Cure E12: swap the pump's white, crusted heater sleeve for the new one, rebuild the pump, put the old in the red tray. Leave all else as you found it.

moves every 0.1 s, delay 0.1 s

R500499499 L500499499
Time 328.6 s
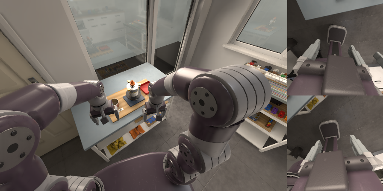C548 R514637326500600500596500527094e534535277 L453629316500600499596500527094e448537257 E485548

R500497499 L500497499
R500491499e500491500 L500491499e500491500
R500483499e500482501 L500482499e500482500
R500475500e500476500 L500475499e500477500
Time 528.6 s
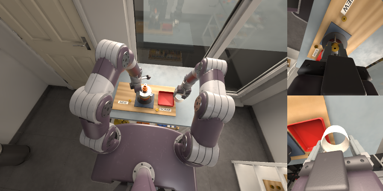C560 R575699356500600500599500488084e567581321 L488677351500600500484500599024e475560316 E507560

L499500499501562500500
L499500499501562500500
L499500499501562501500
L499500498501562501500
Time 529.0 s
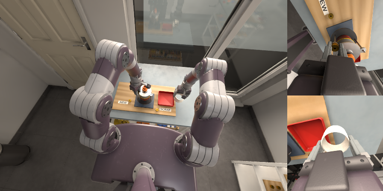C560 R575699355500600500599500488084e567581321 L488677351500600500567500574024e475560316 E507560

L499500498500562500500
L499500498500562500500
L499500498500562501500
L499500498500562501500
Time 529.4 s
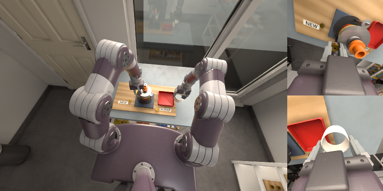C560 R575699355500600500599500488084e567581321 L488677351500600500600500495024e475560315 E507560

L499500498500562501500
L499500498501562501500
L499500498501562501500
L499500498501562501500
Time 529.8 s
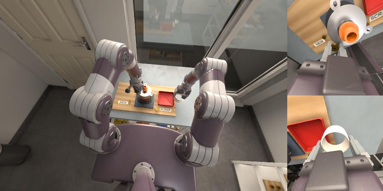C560 R575699355500600500599500488084e567581321 L488677351501600500559499420024e475560315 E507560

L499500498501562501500
L498500499501562501500
L498500499501562501500
L499500499501562501500
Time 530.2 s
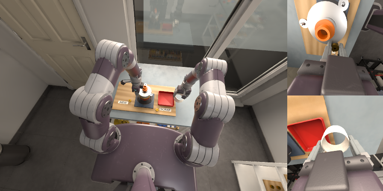C560 R575699355500600500599500488084e567581321 L488677351500600499475499403024e475560316 E507560

L499500499501562500500
L499500499501562500500
L499500499500562500500
L499500499500558500500
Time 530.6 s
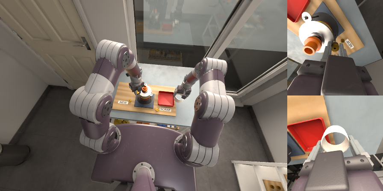C560 R575699356500600500599500488084e567581321 L488677351500600500409500458024e475560316 E507560

L499500499501537500500
L499499499501515500500
hold
hold
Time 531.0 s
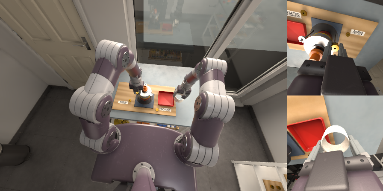C560 R575699356500600500599500488084e567581321 L488677351500600500401500512024e475560316 E507560

L499499499500500500510
L499499499500500500509
L499499499500496500500
L499500499500475500500
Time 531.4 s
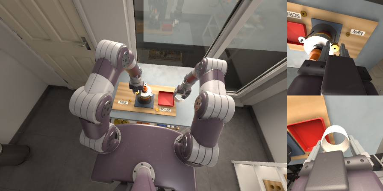C560 R575699356500600500599500488084e567581321 L488677351500600500401500512033e475560316 E507560

L500500499500453500500
L500499499500441500500
L500499499500438499500
L499499499500438499500
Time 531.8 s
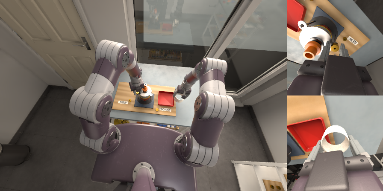C560 R575699356500600500599500488084e567581321 L488677351500600500409500458033e475560316 E507560

L499499499500438499500
L499499499500438500500
L499499499499438500500
L500499499499438499500
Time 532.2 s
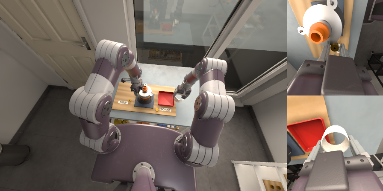C560 R575699356500600500599500488084e567581321 L488677351500600500475500403033e475560315 E507560

L500499499500438499500
L499500499500438500500
L499499499500438500500
L499499499500438499500
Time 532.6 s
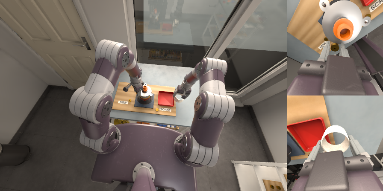C560 R575699356500600500599500488084e567581321 L488677351500600500559500420033e475560316 E507560

L499499499500438499500
L499500499500438499500
L500499499500439499500
L500499499500438499500
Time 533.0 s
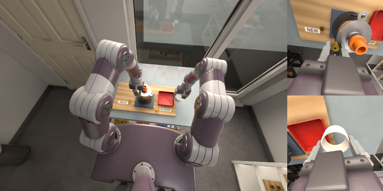C560 R575699356500600500599500488084e567581321 L488677351500600500600500495033e475560316 E507560

L499499499500438499500
L499499499500438499500
L499499499500438499500
L500499499500439499500
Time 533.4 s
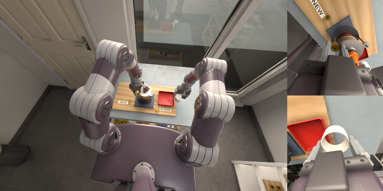C560 R575699356500600500599500488084e567581321 L488677351500600500567500575033e475560315 E507560

L500500499499439499500
L499500499499438499500
L499499499500438500500
L499499498500438500500
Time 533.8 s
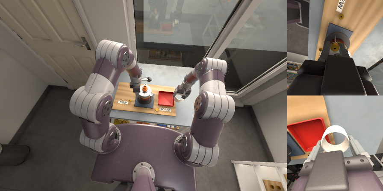C560 R575699356500600500599500488084e567581321 L488677351500600500485501599033e475560316 E507560

L500499498500442500467
L499499499500463500500
L499499499500486500500
hold
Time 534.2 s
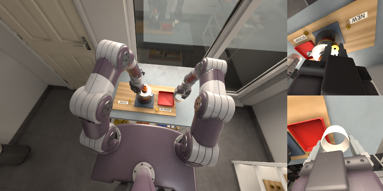C560 R575699356500600500599500488084e567581321 L488677351500600499421500562025e475560316 E507560

L499499499500504500500
L499499499500524500500
L499499499500547500500
L499499499501559500500
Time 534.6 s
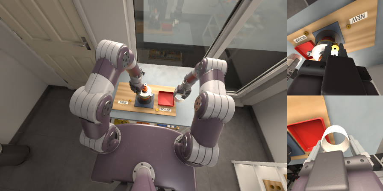C560 R575699356500600500599500488084e567581321 L488677351500600499428500570025e475560316 E507560

L499499499501560500500
L500499499501561501500
L500499499501561501500
L500499499501561500500
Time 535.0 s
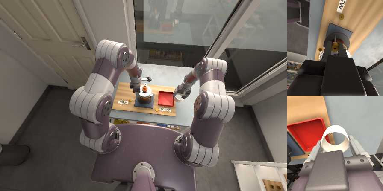C560 R575699355500600500599500488084e567581321 L488677351500600500505500600025e475560315 E507560

L500499499501561500500
L499499498501561500500
L499499498501561500500
L499499498500561500500
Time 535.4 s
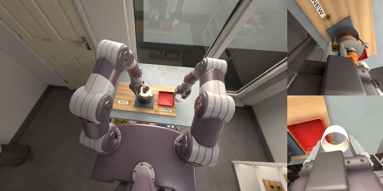C560 R575699355500600500599500488084e567581321 L488677351500600500580500560025e475560315 E507560

L499499498500561501500
L499499498501561501500
L499499498501561501500
L499499498500561501500
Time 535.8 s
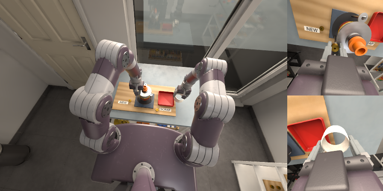C560 R575699355500600500599500488084e567581321 L488677351500600500597500477025e475560315 E507560

L499499498500561501500
L499499498501561501500
L498499498501561501500
L498499498501561501500
